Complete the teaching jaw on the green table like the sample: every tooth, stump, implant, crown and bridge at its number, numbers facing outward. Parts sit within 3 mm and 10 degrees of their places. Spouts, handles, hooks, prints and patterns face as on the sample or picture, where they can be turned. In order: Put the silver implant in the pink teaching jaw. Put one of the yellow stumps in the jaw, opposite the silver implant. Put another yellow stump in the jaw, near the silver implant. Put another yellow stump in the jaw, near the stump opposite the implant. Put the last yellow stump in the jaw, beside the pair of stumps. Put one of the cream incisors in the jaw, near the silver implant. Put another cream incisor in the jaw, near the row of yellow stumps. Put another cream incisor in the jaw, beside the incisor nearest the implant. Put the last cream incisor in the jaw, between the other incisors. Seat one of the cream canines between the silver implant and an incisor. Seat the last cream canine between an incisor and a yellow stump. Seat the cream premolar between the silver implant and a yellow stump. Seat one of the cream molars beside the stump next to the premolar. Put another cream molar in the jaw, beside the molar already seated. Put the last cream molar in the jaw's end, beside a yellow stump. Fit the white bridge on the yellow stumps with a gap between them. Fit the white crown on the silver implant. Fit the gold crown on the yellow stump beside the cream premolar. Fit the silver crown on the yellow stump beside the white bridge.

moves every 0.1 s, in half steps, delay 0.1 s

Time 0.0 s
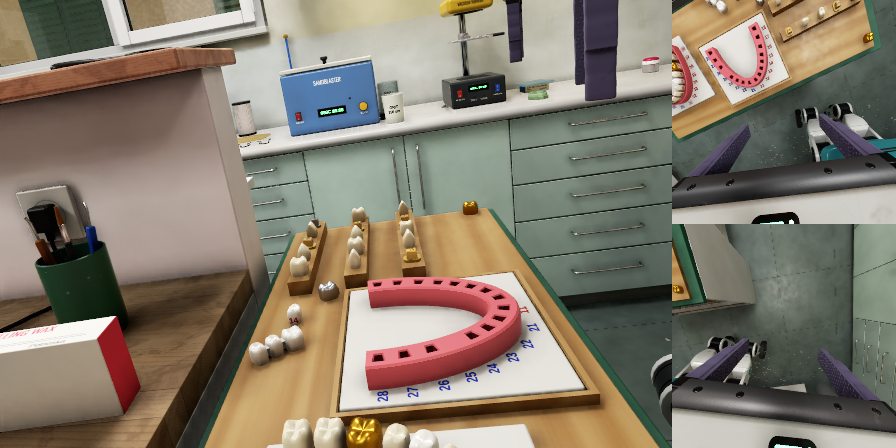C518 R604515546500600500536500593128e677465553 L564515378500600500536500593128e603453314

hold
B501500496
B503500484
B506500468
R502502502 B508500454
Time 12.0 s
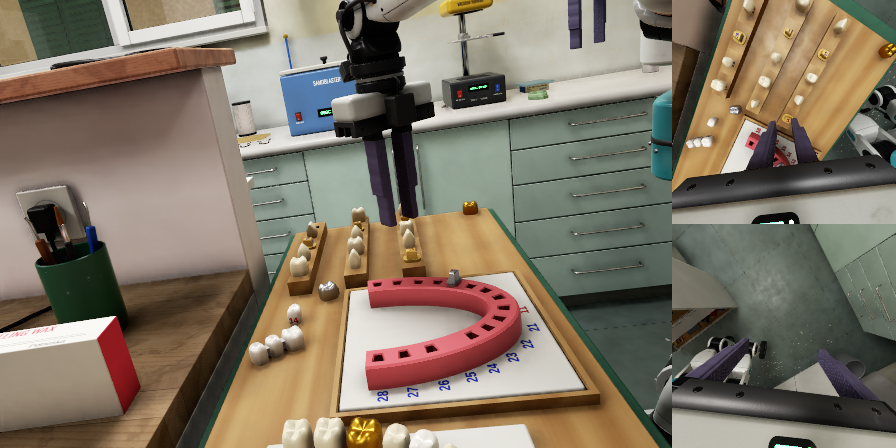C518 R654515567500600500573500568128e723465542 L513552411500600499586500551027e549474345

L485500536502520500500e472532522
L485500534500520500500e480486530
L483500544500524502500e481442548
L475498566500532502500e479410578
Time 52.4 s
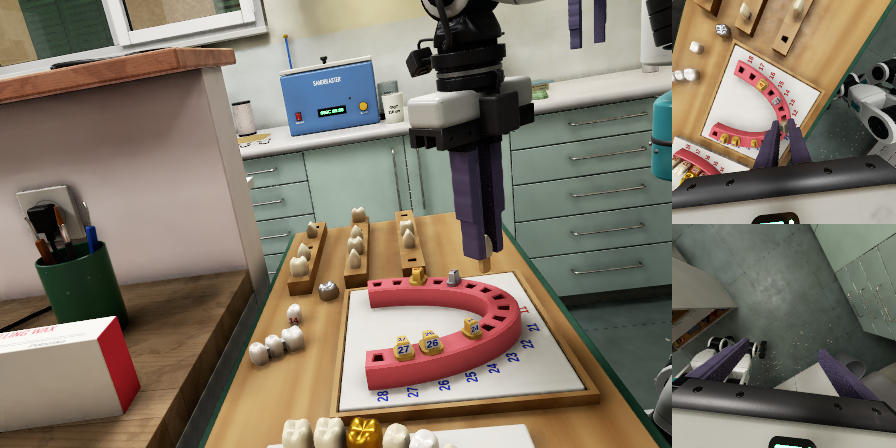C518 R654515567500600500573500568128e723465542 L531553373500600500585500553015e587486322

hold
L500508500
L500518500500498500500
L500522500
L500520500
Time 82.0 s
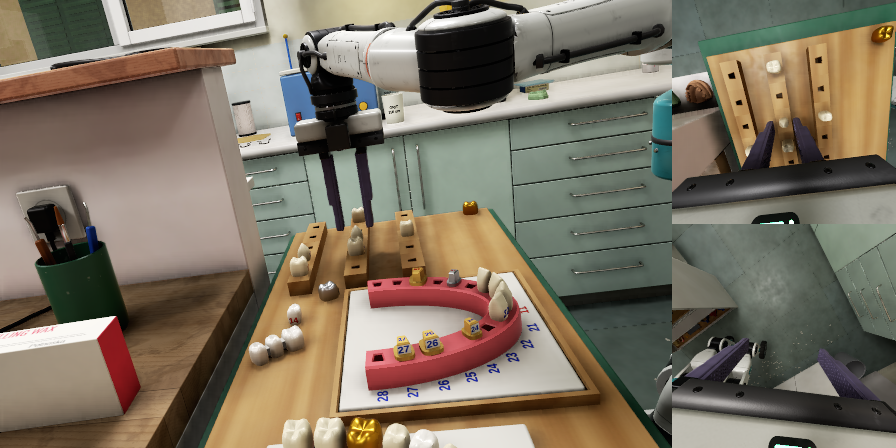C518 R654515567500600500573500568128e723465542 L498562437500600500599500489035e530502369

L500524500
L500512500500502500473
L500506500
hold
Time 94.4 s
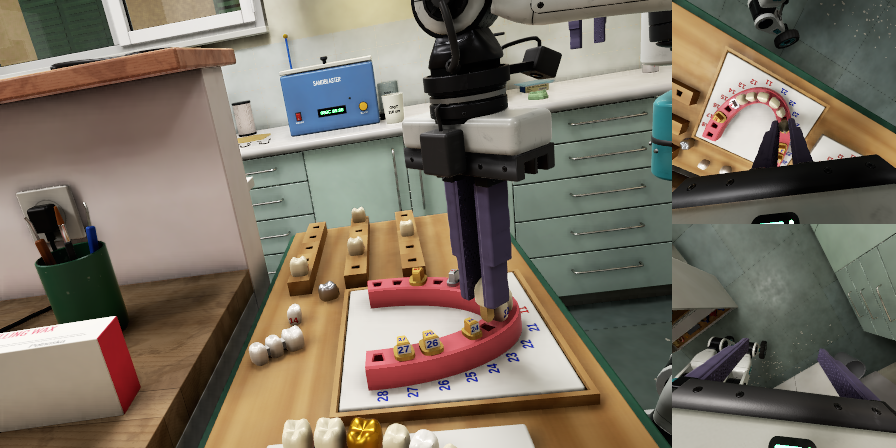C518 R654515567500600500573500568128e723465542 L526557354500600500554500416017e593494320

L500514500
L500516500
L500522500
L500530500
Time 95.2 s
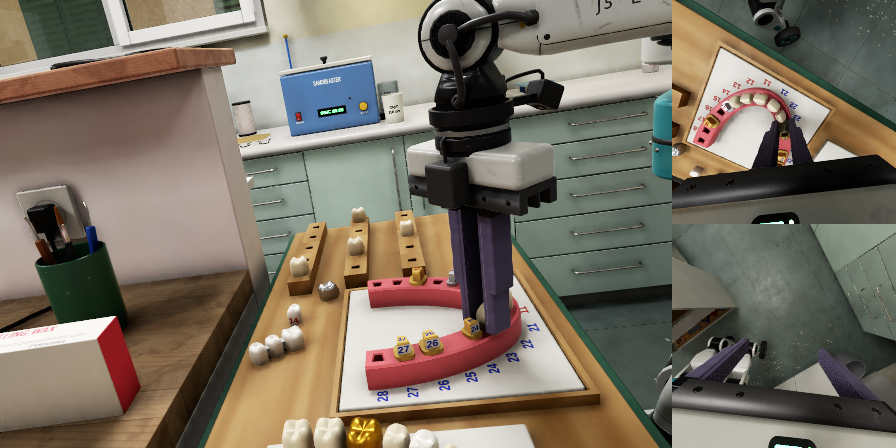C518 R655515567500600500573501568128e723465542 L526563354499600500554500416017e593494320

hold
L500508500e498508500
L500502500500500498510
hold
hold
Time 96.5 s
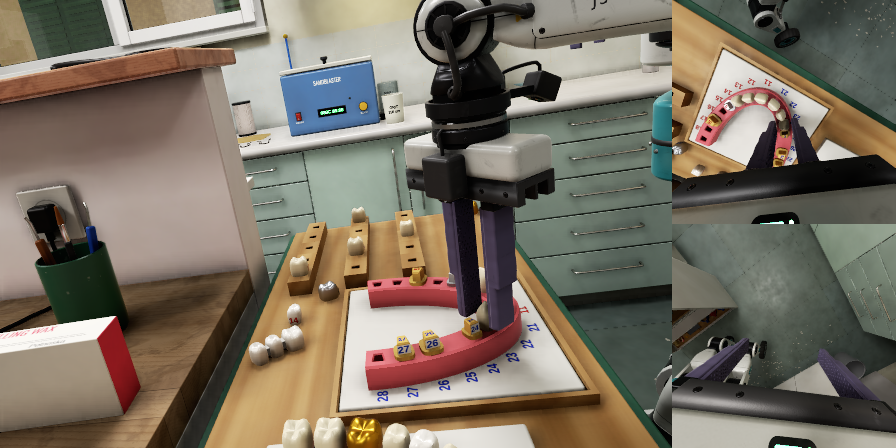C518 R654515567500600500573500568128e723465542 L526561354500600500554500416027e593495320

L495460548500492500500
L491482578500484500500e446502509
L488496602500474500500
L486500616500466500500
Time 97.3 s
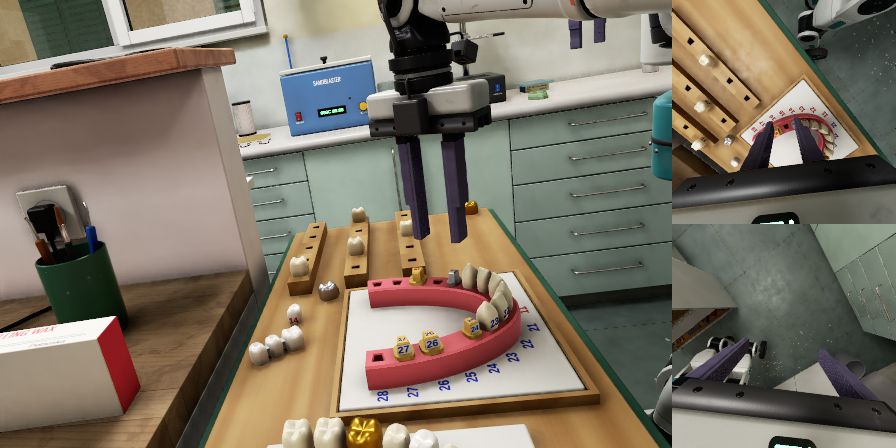C518 R654515567500600500573500568128e723465542 L522552391500600499581500442037e564493329

L486500622502450500500
L486502622502456500500
L488504616500464500500
L490508602500474500500
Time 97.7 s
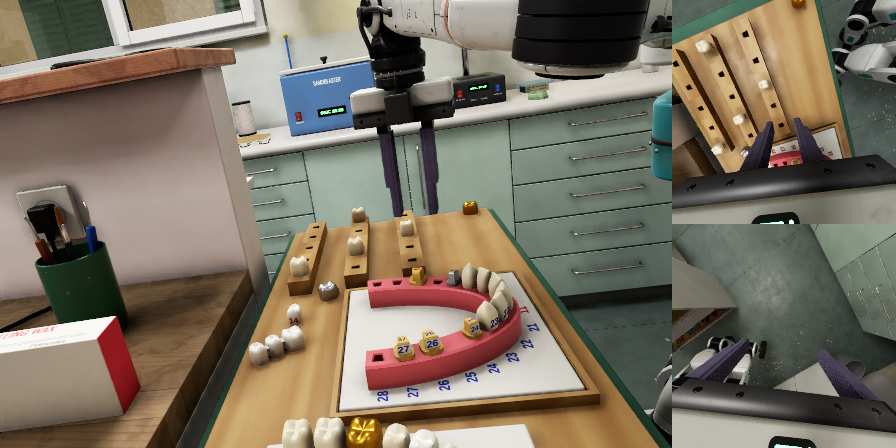C518 R654515567500600500573500568128e723465542 L520553418500600500597500476037e542497347

L493522572502484502500
L495534542502492502500e482502530
L500528518e494498514
L498514506
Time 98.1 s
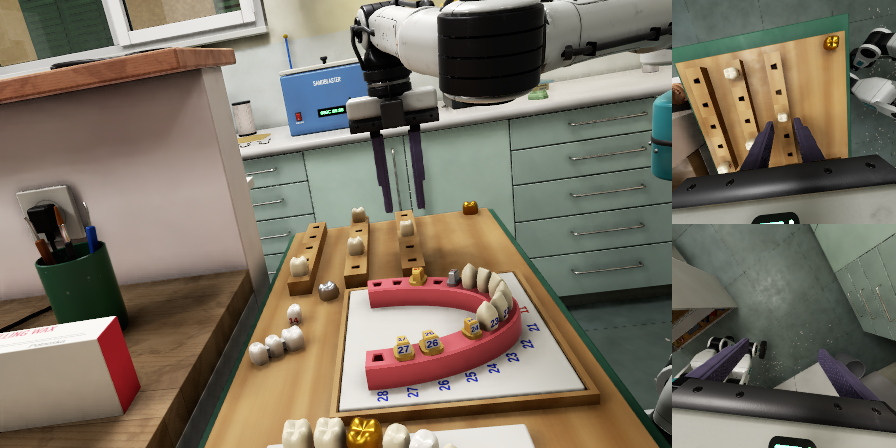C518 R654515567500600500573500568128e723465542 L518557434500600499599500490037e533500362

L500508500
hold
L500500500
hold
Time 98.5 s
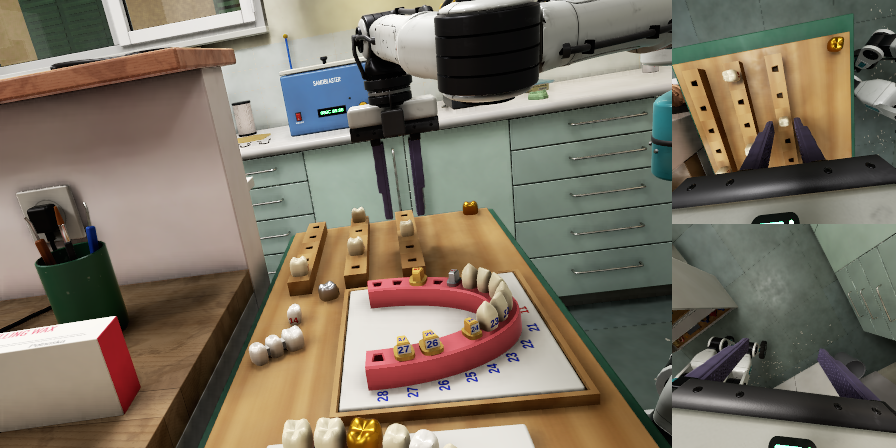C518 R654515567500600500573500568128e723465542 L518559435500600500599500490037e533500362

hold
hold
L500510500500498500500
L500522498
L500528498
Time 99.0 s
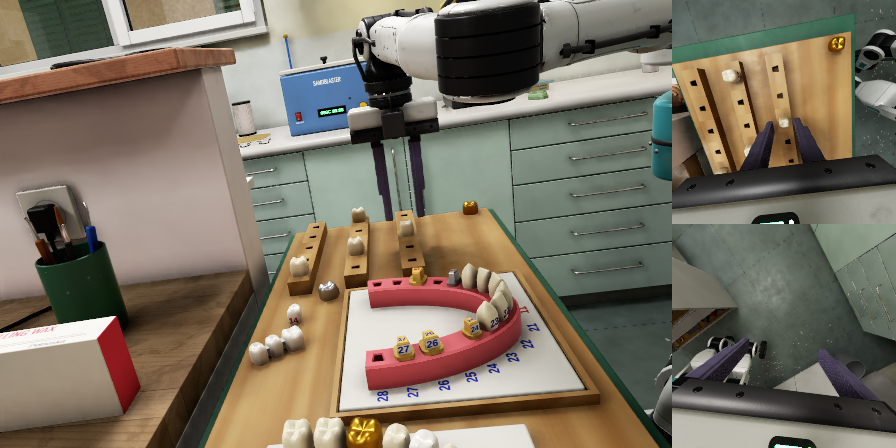C518 R654515567500600500573500568128e723465542 L518561435500600500600500490037e533500362

L500530500
L500524500
L500514500500500500472
hold
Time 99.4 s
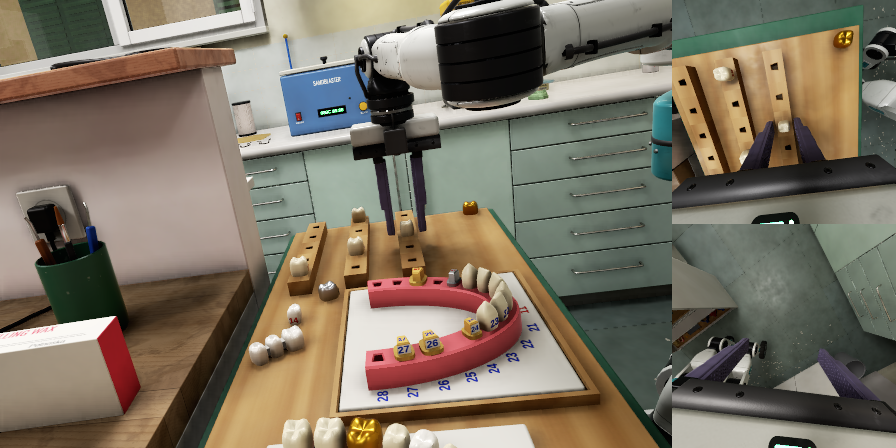C518 R654515567500600500573500568128e723465542 L518566435500600500600500491037e533501362

hold
hold
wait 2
L500498500
L500490500
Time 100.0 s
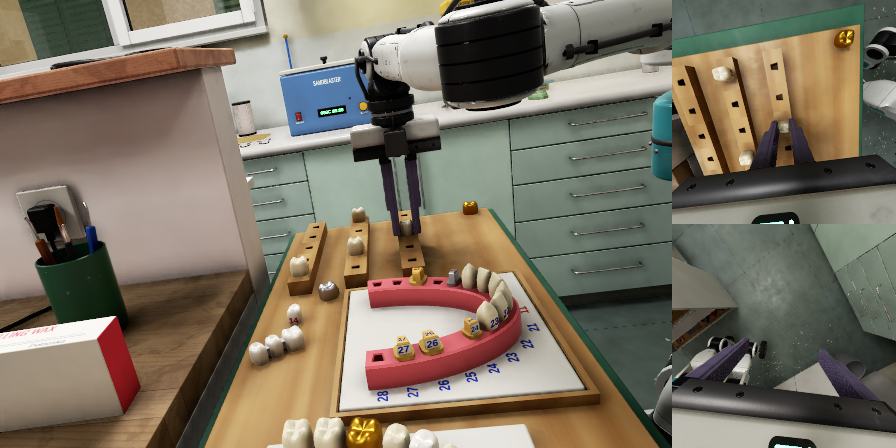C518 R654515567500600500573500568128e723465542 L518567435500600500600500491020e533501361

L500476498500498500500
L500450492500494500500
L502430478500488500500
L503426450500470500500
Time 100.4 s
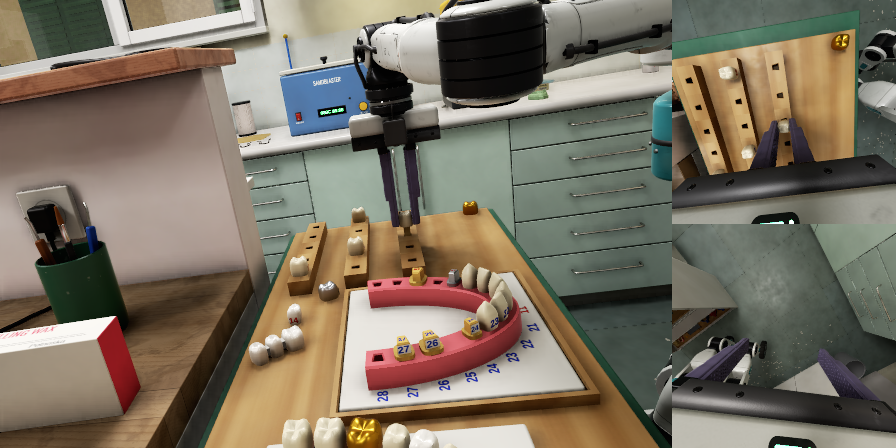C518 R654515567500600500573500568128e723465542 L518561434500600500600500493020e533500361

L503438422500452498500
L504464398498434498500
L504486386498422498500
L504498380500418498500
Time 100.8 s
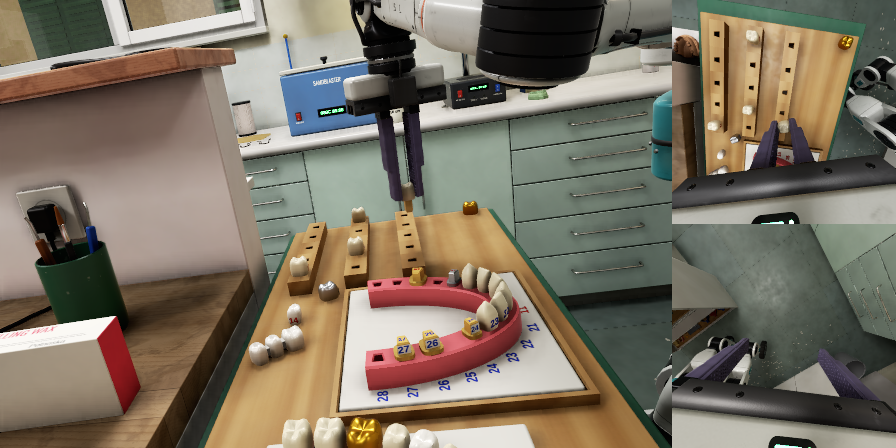C518 R654515567500600500573500568128e723465542 L518548418500600501596500528020e542497348

L504500382500418500500e589490423
L506500390498426500500e583498439
L503502404498438498500e573494455
L501508432498456498500e548496473
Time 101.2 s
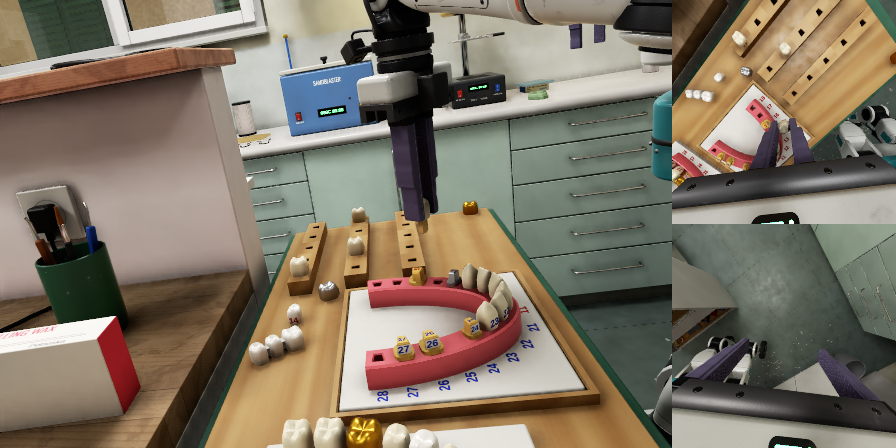C518 R654515567500600500573500568128e723465542 L519547393500600501563500578020e561494331

L501512460498476500500e530498484
L500514484498490502500
L500512496
L500506500
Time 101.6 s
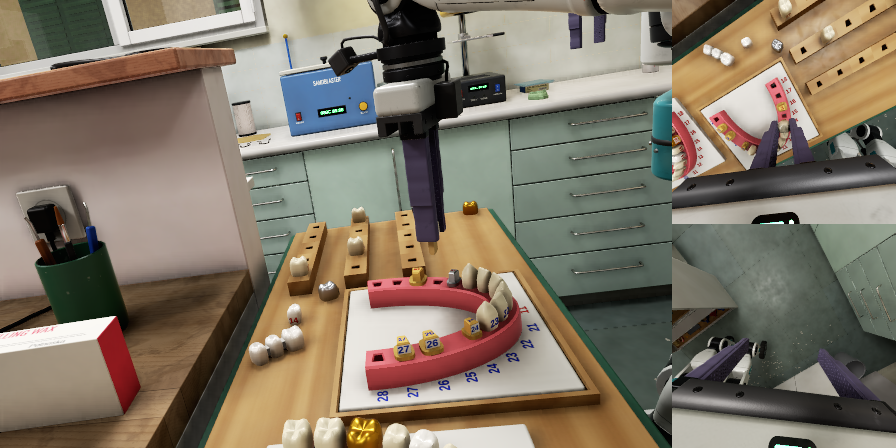C518 R654515567500600500573500568128e723465542 L520550382500600500543500590020e569493327

hold
hold
hold
hold
L500510500500502500500
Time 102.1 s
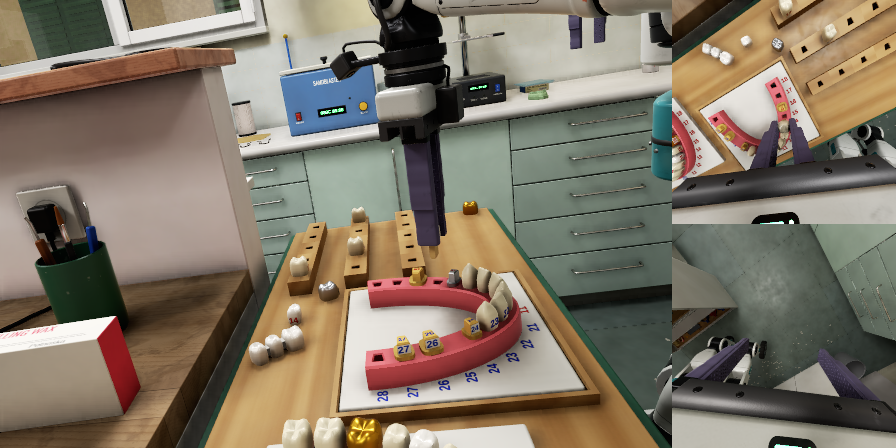C518 R654515567500600500573500568128e723465542 L520550382500600500544500590020e569493327

L500520500
L500524500
L500526500
L500522500
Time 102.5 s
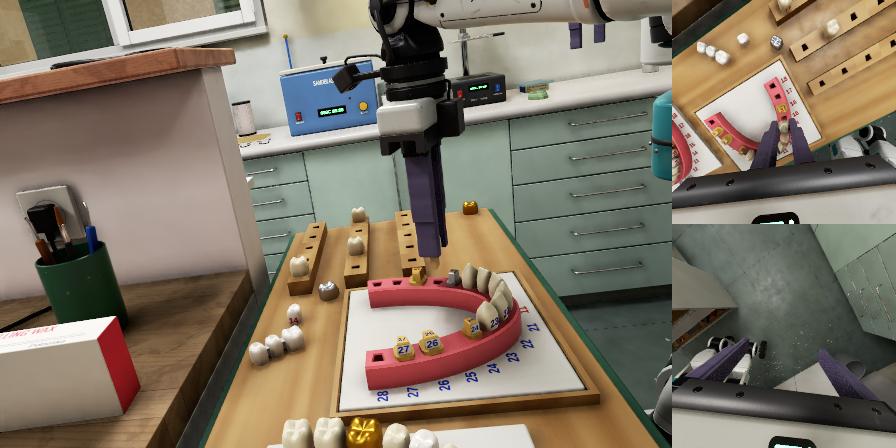C518 R654515567500600500573500568128e723465542 L520555382500600500544500590020e570493327

L502516500
L500512500
L500514500
L500518500
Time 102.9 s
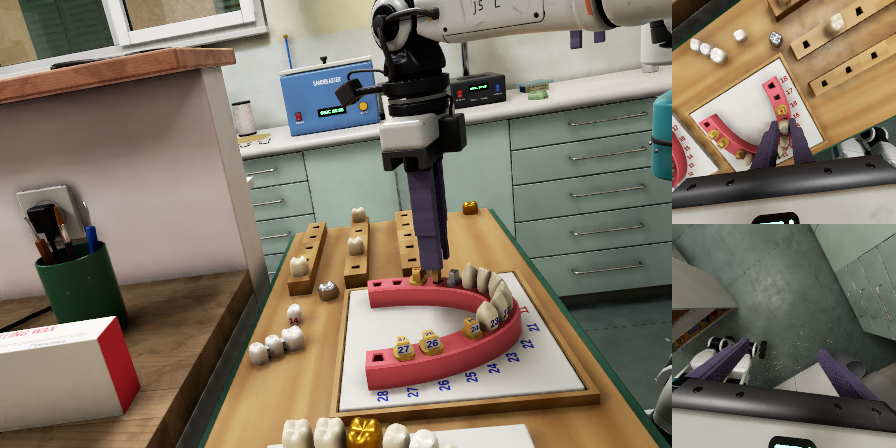C518 R654515567500600500573500568128e723465542 L520558382500600500544500590020e570493326

L500522500
L500528500
L500532500
L500522500
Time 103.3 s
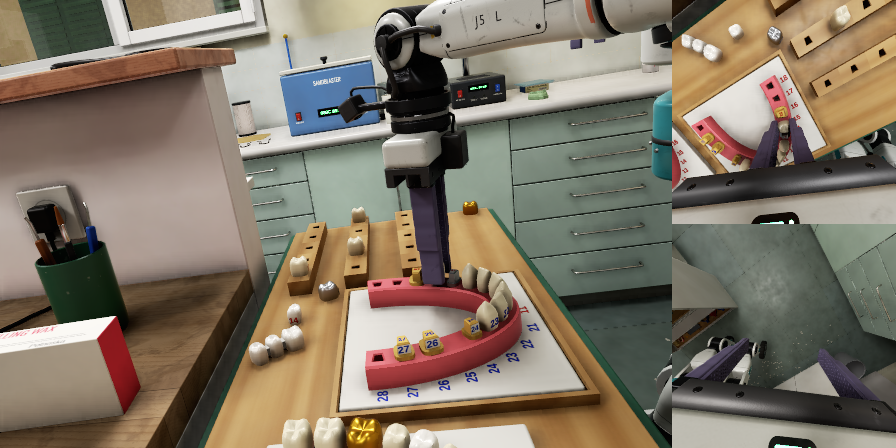C518 R654515567500600500573500568128e723465542 L520563382500600500544500590020e570492326

L500516500
hold
hold
L500508500
L500502500500502498510
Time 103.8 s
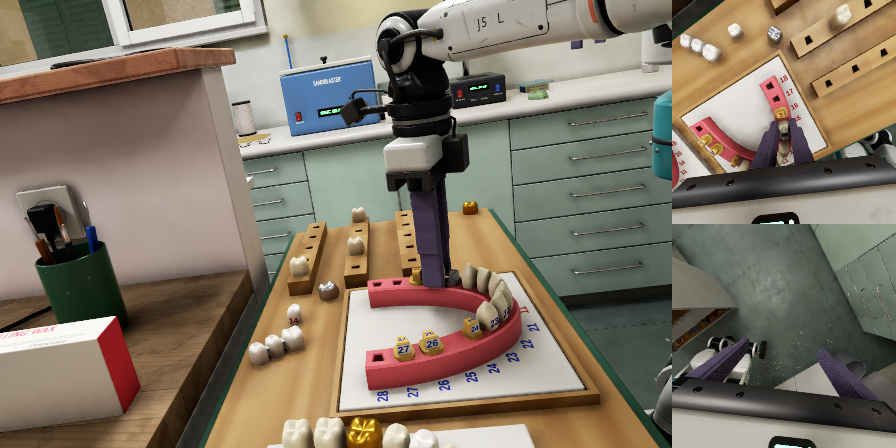C518 R655515567500600500573500568128e723465542 L520563382499600500544501590020e570492326

L502500500
hold
hold
hold
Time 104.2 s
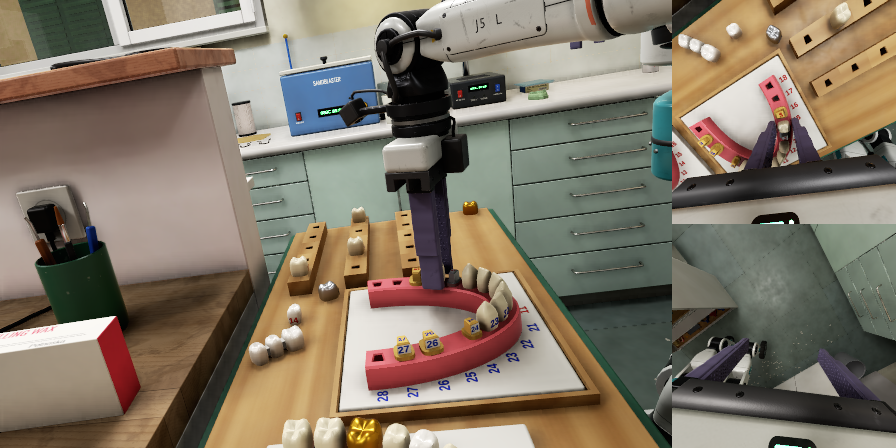C518 R654515567500600500573500568128e723465542 L520563382500600500545500589030e570492326

hold
L498498500
L498488500
L498474502e498510500
L494456504500504500500
L486448510500510500511
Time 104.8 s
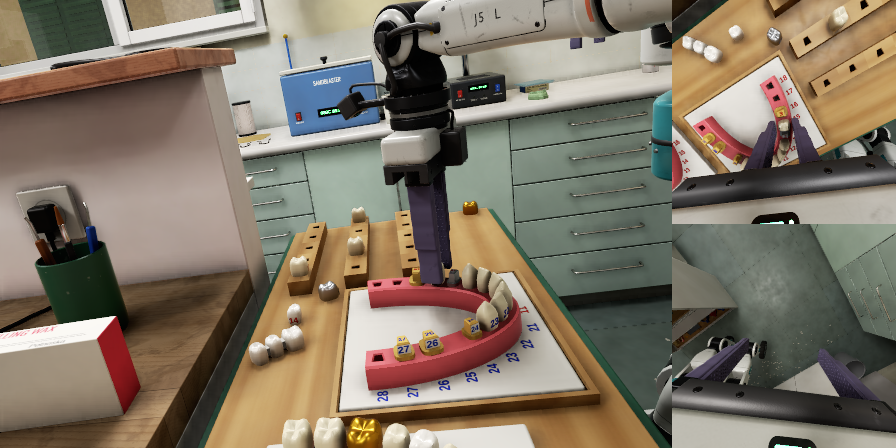C518 R654515567500600500573500568128e723465542 L520561382500600500545500589030e570493326

L462462525500526500500
L435482545500544500500
L415496559500564500500
L405502565500578500500
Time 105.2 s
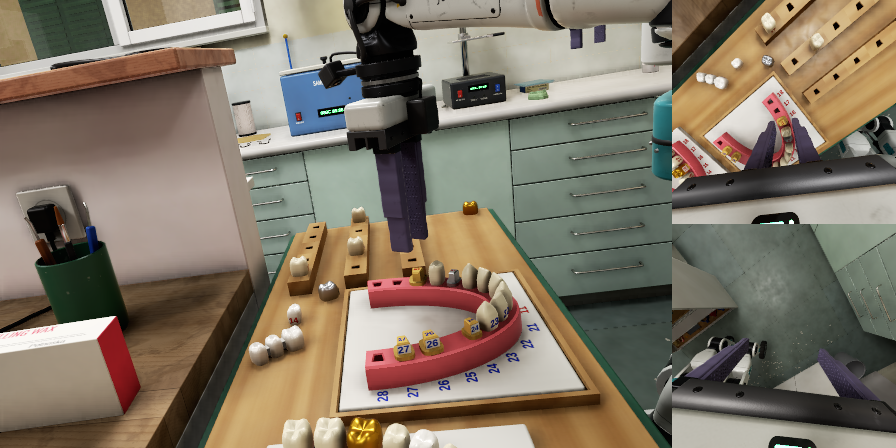C518 R654515567500600500573500568128e723465542 L511552388500600500562500579036e560494332

L399500569500582502500
L399502569500582502500
L405504565500574502500
L415508557500564502500
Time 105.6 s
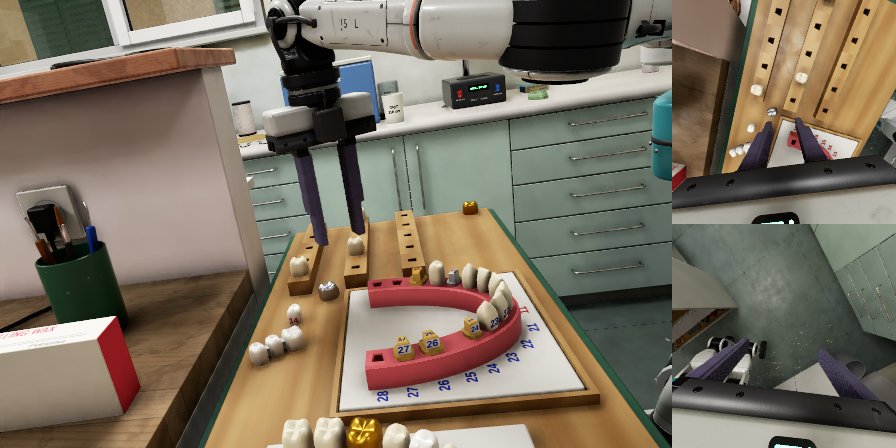C518 R654515567500600500573500568128e723465542 L490552403501600501596499529041e541497349

L437522541500544504500
L462534523500524504500
L482530508500512504500
L494516502
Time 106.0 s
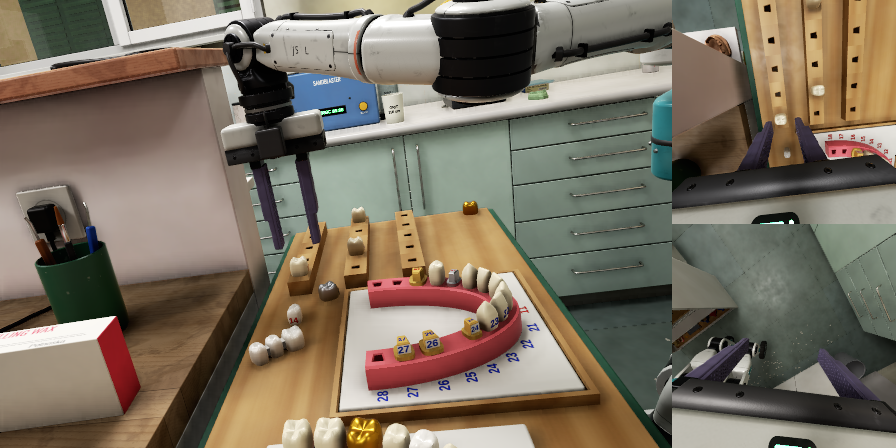C518 R654515567500600500573500568128e723465542 L476557413502600500600499494041e532500364

L500506500
hold
hold
hold
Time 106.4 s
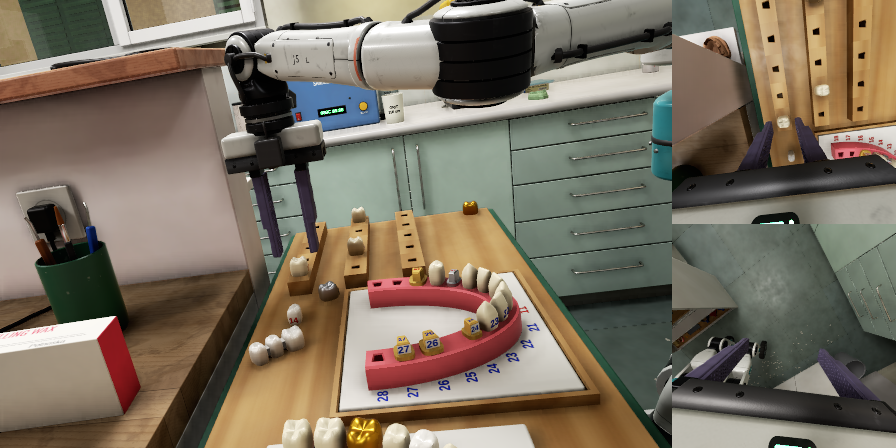C518 R654515567500600500573500568128e723465542 L476559413500600500600500492041e532500364

hold
L498510500
L498522498
L500530498
L500530500e500500498
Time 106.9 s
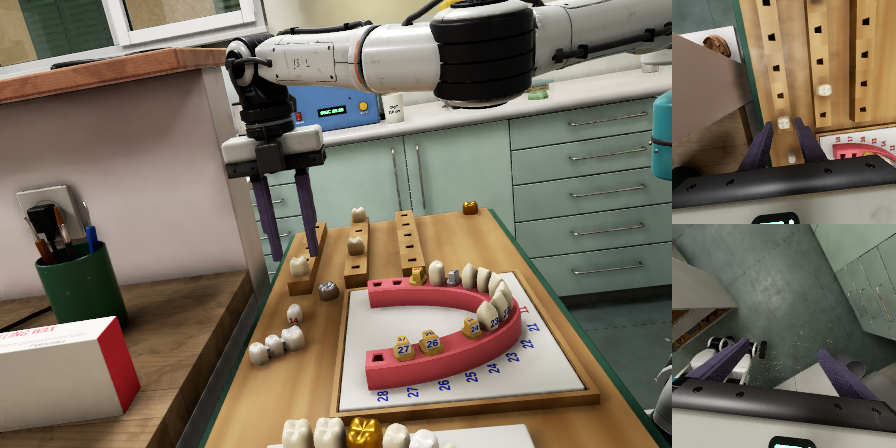C518 R654515567500600500573500568128e723465542 L475561413500600500600500492041e532501364

L500522500e500494498
L500512500500500500471e500498500
hold
L500502500
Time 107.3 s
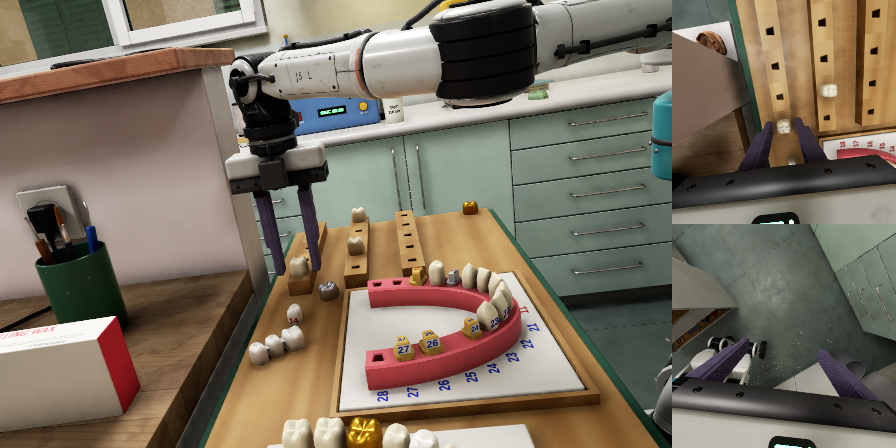C518 R654515567500600500573500568128e723465542 L475566413500600500600500492041e532501363

hold
hold
hold
L500498500
L500490500
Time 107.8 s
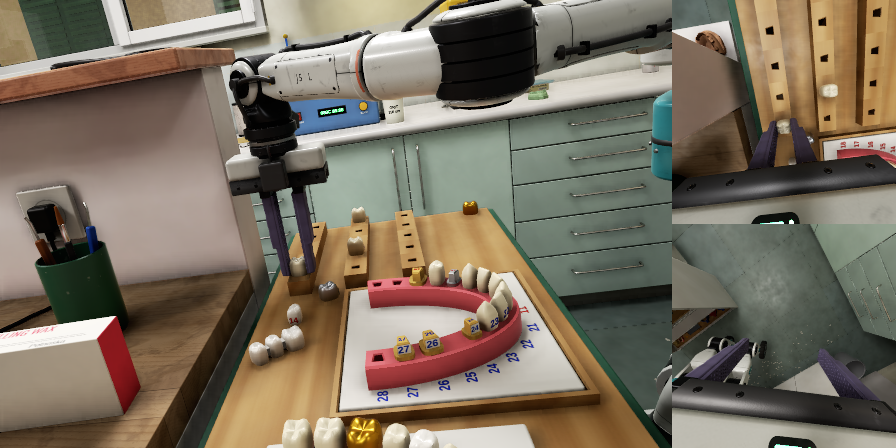C518 R654515567500600500573500568128e723465542 L475567413500600500600500492024e532501363

L500476500500498500500
L506452496500492500500
L514430488500482500500
L528426474500460500500
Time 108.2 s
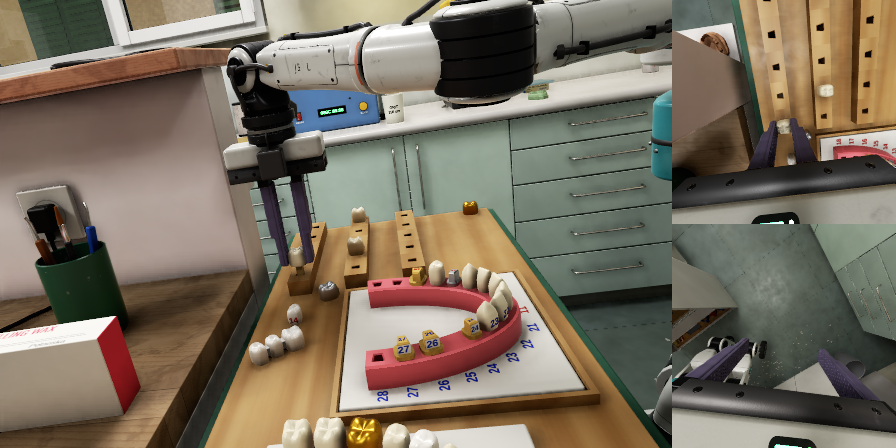C518 R654515567500600500573500568128e723465542 L476561413500600500600500495024e532500363

L547438463500438498500
L563462449500422498500
L575486439500412498500
L581498435500406498500
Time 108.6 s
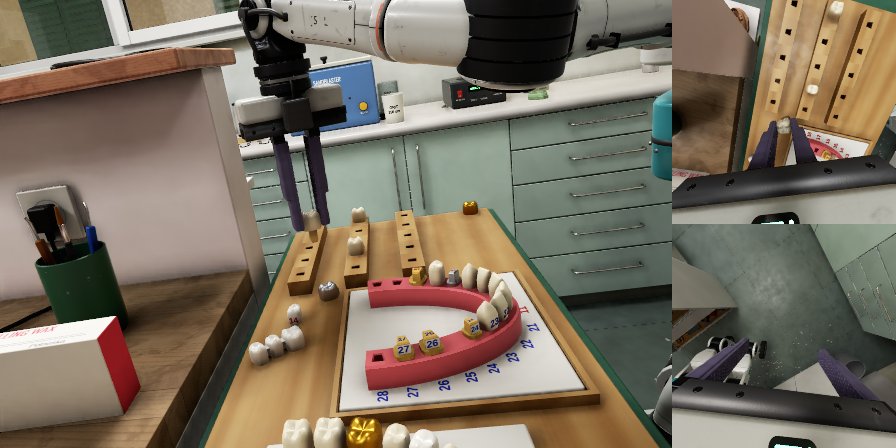C518 R654515567500600500573500568128e723465542 L485548405499600500593501537024e538497353

L579500437500406498500
L571502445500412496500e563494441
L559504453500424496500e555498455
L538508469500446498500e538500471
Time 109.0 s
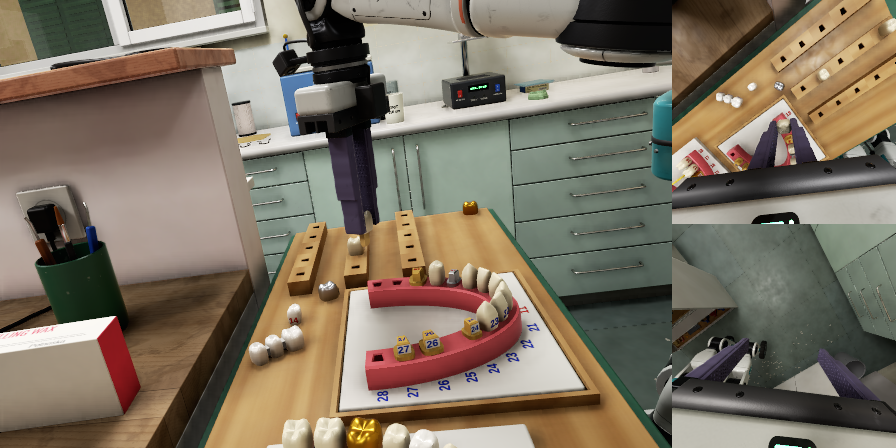C518 R654515567500600500573500568128e723465542 L502547391499600500547501588024e553495337

L522512482500468498500
L510514492500486498500
L502514498
hold
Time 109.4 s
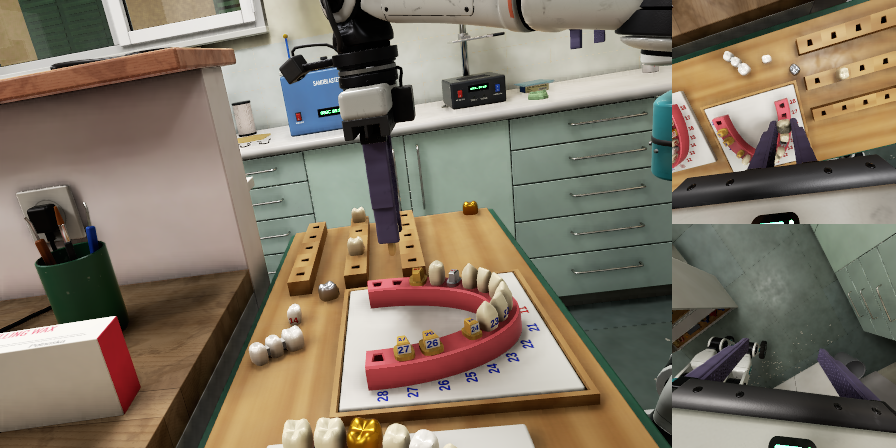C518 R654515567500600500573500568128e723465542 L508549386500600500520500598024e559495333

hold
L500500500
hold
hold
L500510500
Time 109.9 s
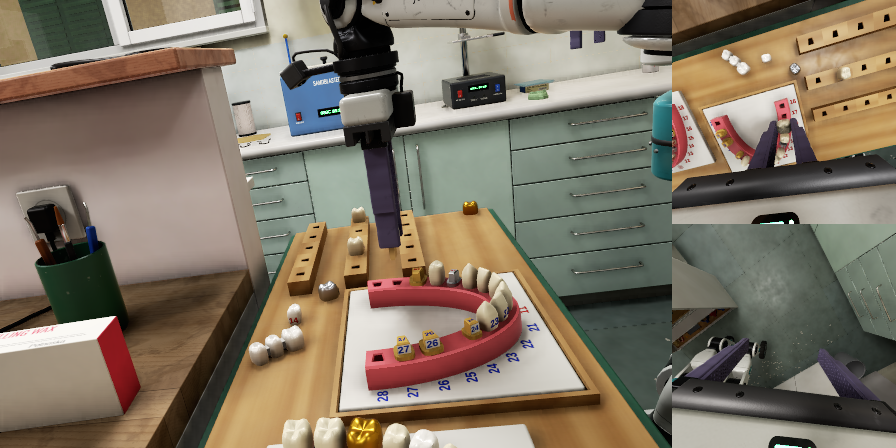C518 R654515567500600500573500568128e723465542 L508550386500600500521500598024e559495332

L502520500500498500500
L502526500
L500526500
L500520500
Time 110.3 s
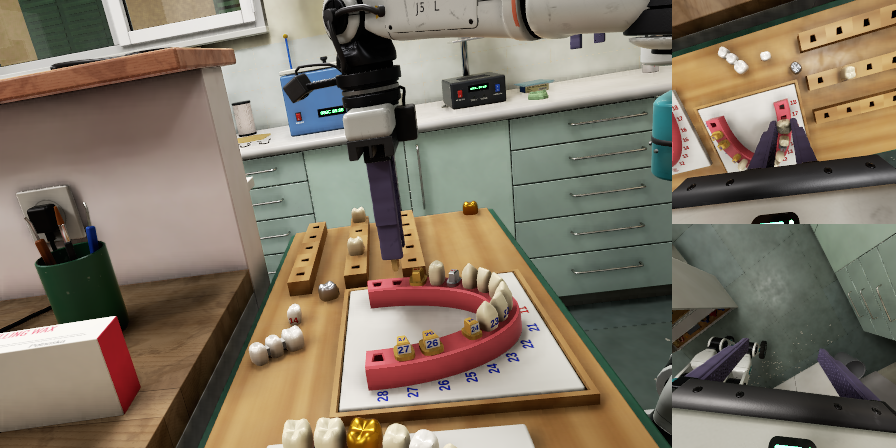C518 R654515567500600500573500568128e723465542 L508555386500600500520500598024e559494332

L500516500
L500514500
L500514500
L500516500
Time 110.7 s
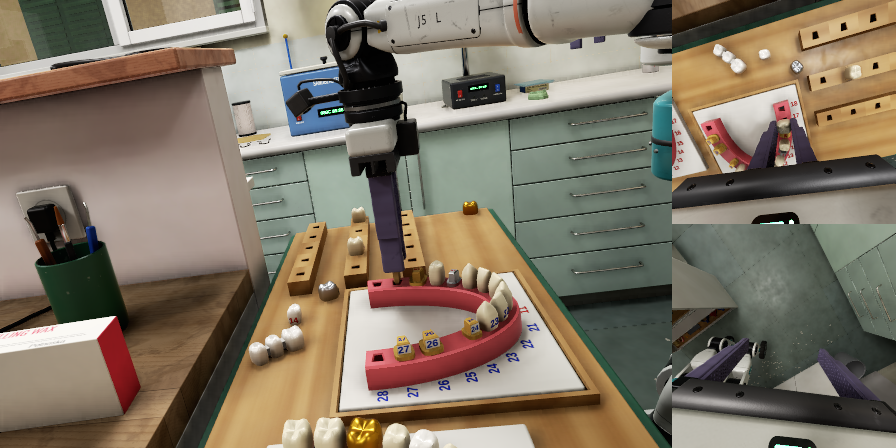C518 R654515567500600500573500568128e723465542 L508559386500600500520500598024e560494332

L500522500
L500530500
L500534500500500500500
L500526500
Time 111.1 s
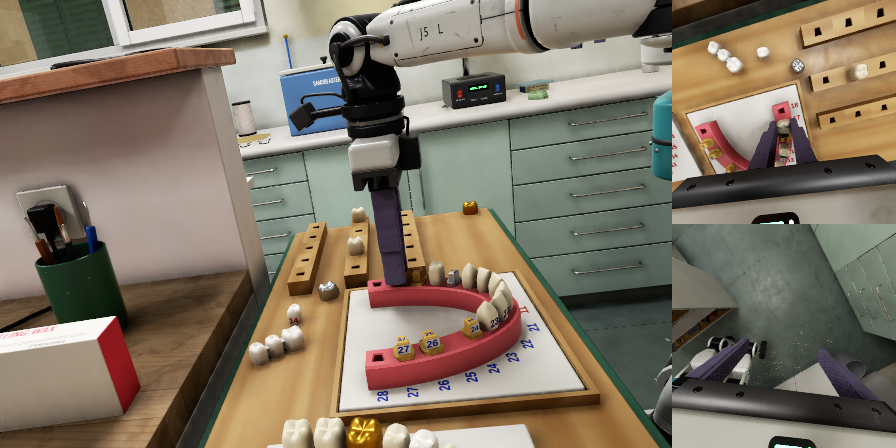C518 R654515567500600500573500568128e723465542 L508563386500600500520500598024e560494332

hold
hold
hold
L500510500
L502502500500500498510
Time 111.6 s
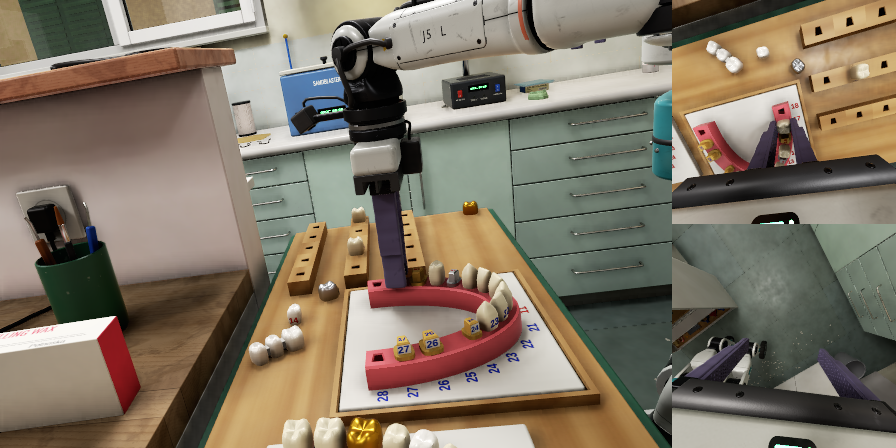C518 R655515567500600500573500568128e723465542 L508563386499600500520500598024e560494332

hold
L502500500
hold
L498498500
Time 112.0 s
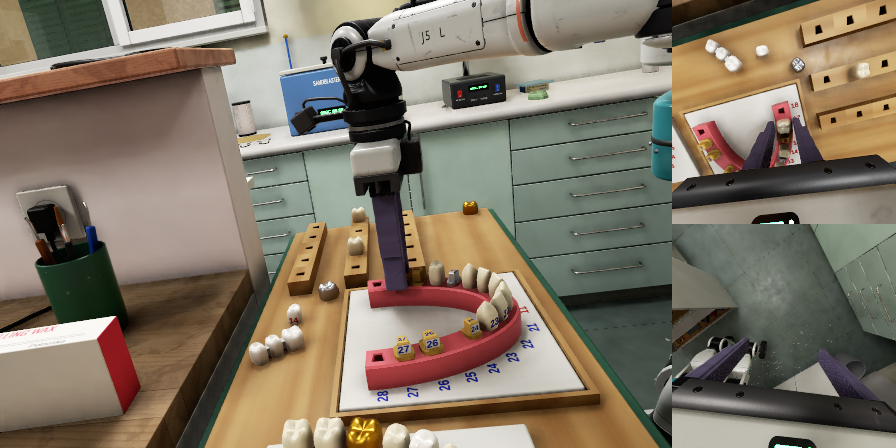C518 R654515567500600500573500568128e723465542 L508563386500600500520500598034e560494332

L498490500
L500476502
L500458508500502500500
L498448518500508500506
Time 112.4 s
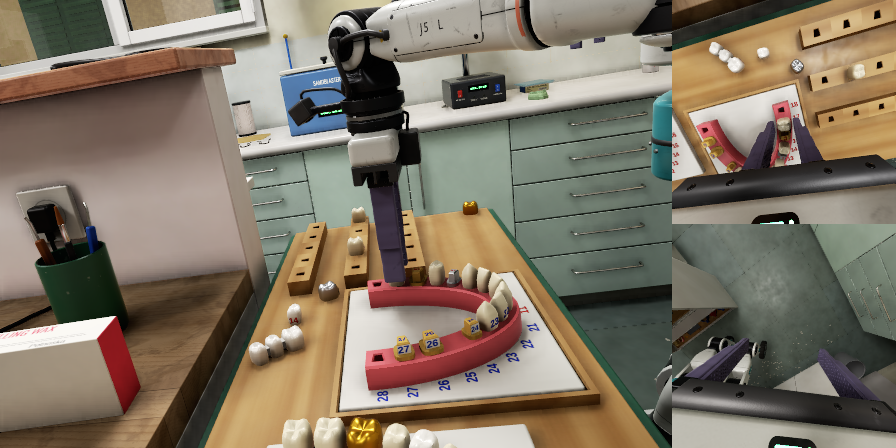C518 R654515567500600500573500568128e723465542 L508560386500600500520500598034e560494332

L495462544500520500500
L491482570500532500500
L489494594498546500500
L488500610498560500500
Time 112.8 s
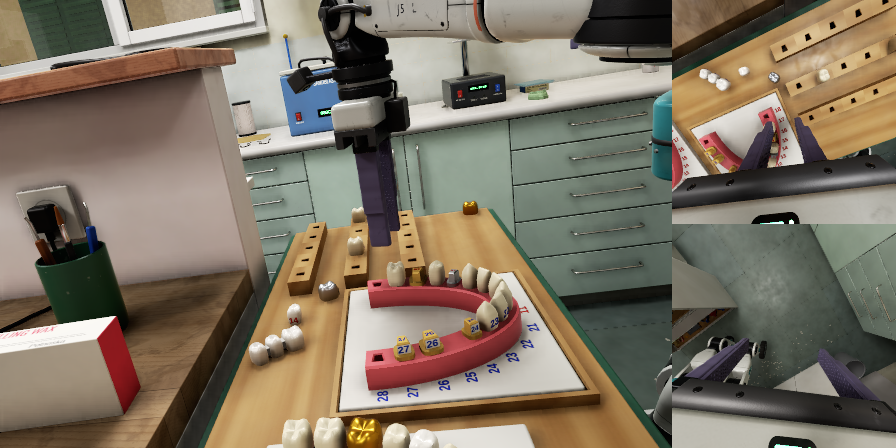C518 R654515567500600500573500568128e723465542 L507552398500600500538500592040e553495337

L486500618500568500500
L486500618502572500500
L486500618502572500500e441508591
L488500616500572502500e447502595
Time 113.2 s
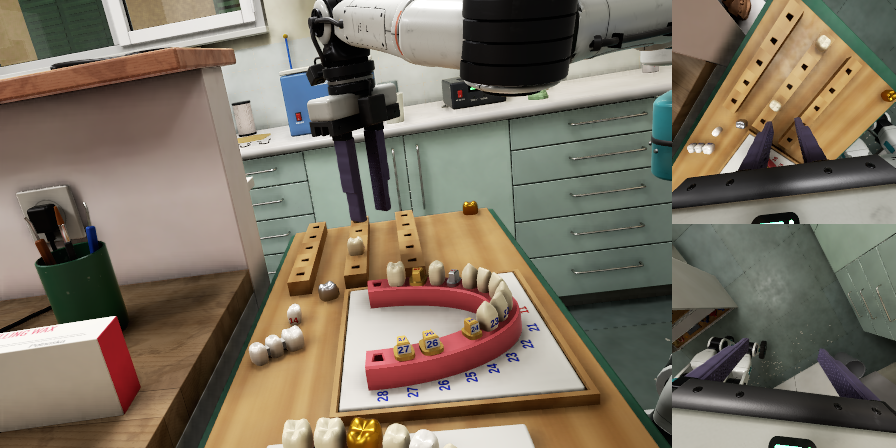C518 R654515567500600500573500568128e723465542 L504552424501600500580499560040e537498355

L486500618502572502500
L486500616502568500500
L488504606502558500500
L489510592502546502500
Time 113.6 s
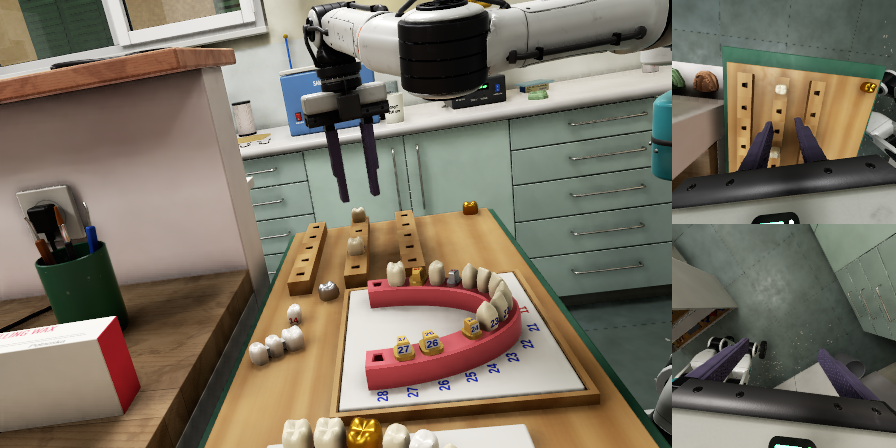C518 R654515567500600500573500568128e723465542 L501552450501600500599499512040e527499378

L493522564502528502500
L495534538500514502500
L498530516500506502500
L498516504
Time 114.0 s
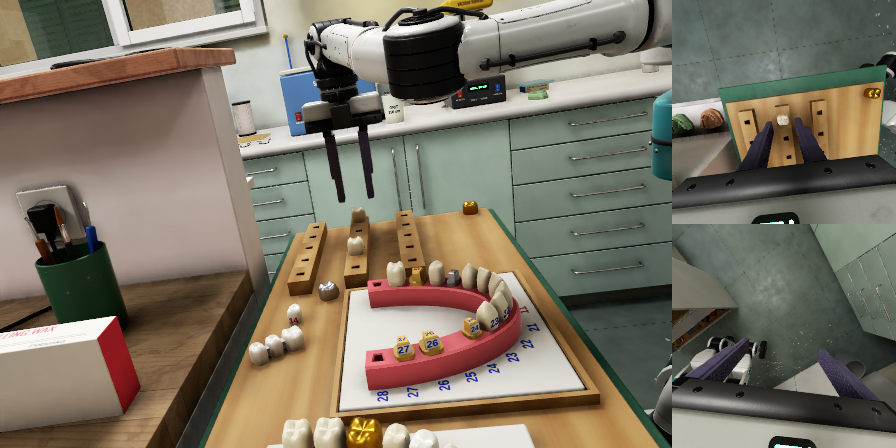C518 R654515567500600500573500568128e723465542 L500558462500600499600500492040e525501392

hold
L500502498
hold
hold
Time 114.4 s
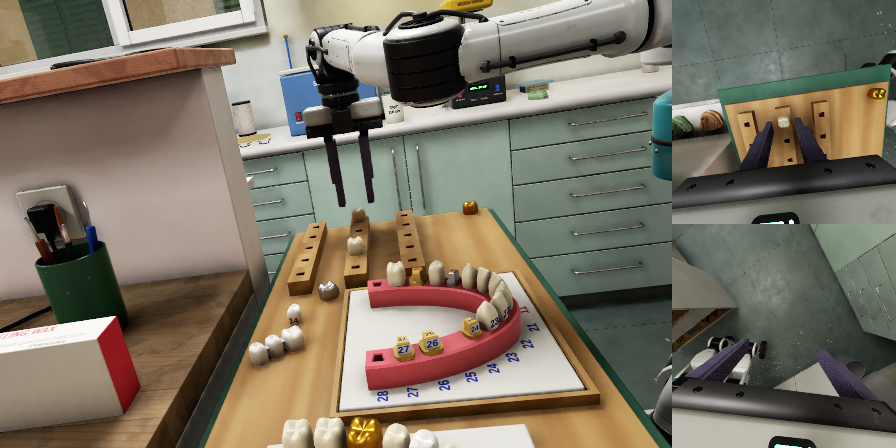C518 R654515567500600500573500568128e723465542 L500559463500600500600500492040e525502392

hold
L500510498
L500520498
L500528498
L500532500
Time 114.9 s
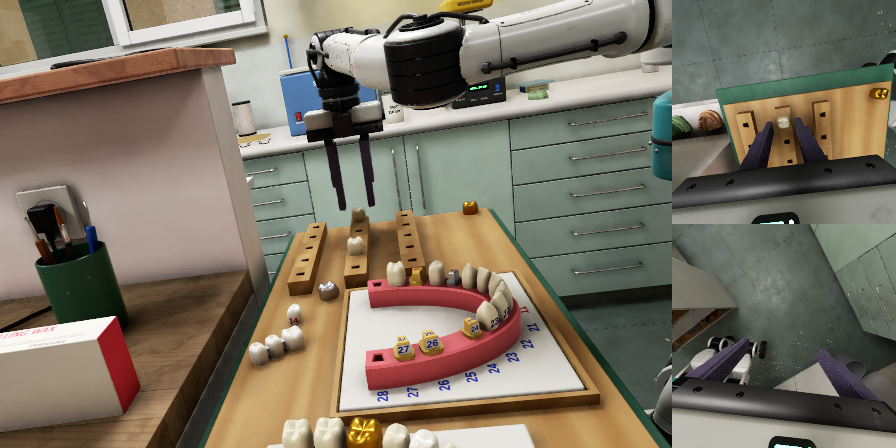C518 R654515567500600500573500568128e723465542 L500561462500600500600500492040e525503392

L498524500
L498512500502500500471
L500504500
hold
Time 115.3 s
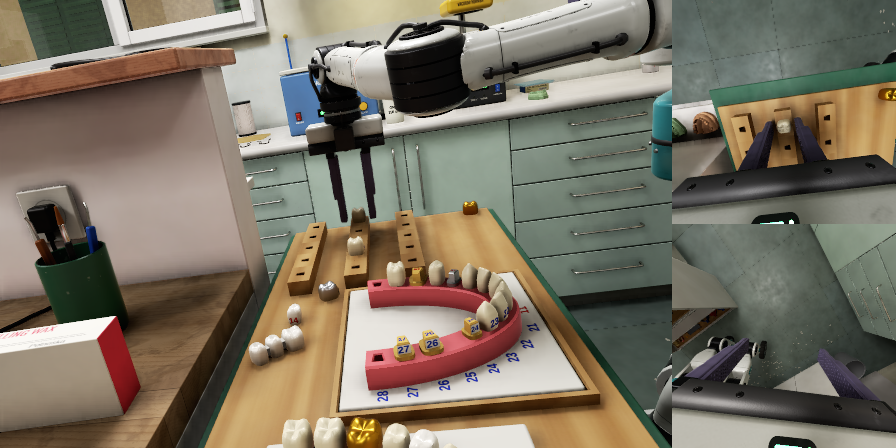C518 R654515567500600500573500568128e723465542 L500566462500600500600500492040e525505391

hold
L500498500
L500488500
L500472498e498480500
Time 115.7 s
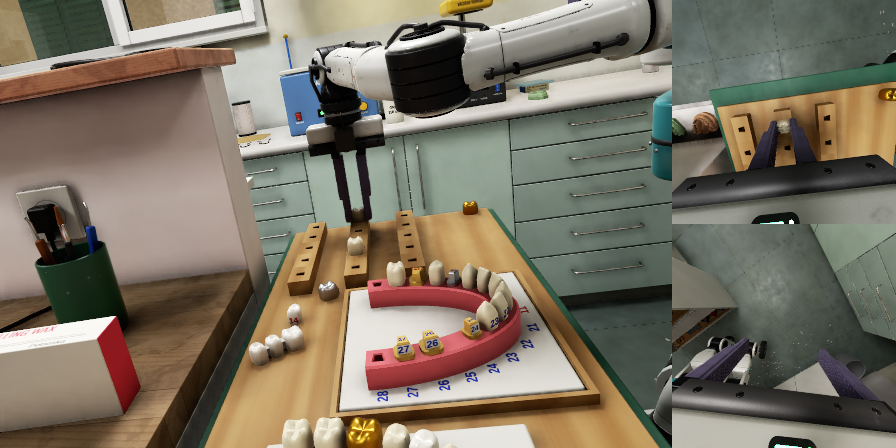C518 R654515567500600500573500568128e723465542 L500567462500600501600500492023e525505391

L500444488500496500500e498472494
L500422470498486500500
L503426438500468500500
L503444408500450498500
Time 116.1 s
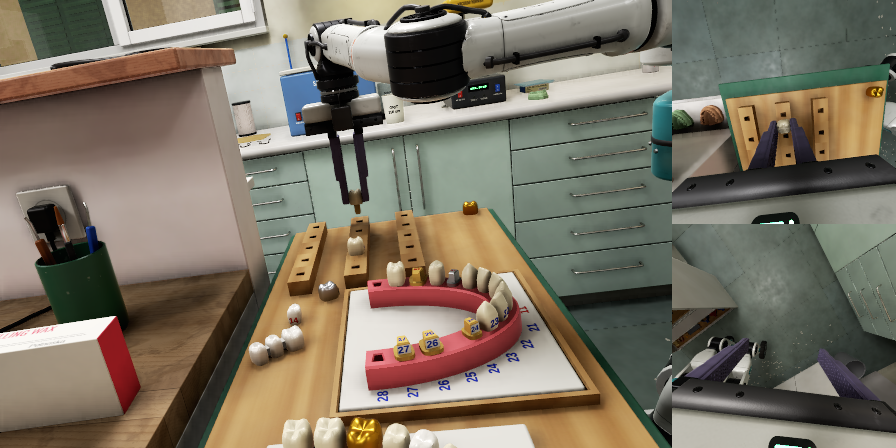C518 R654515567500600500573500568128e723465542 L500555459499600500600501497023e525500389

L504470384500434498500
L504490374498422498500
L504500370498418498500
L504502372500416498500
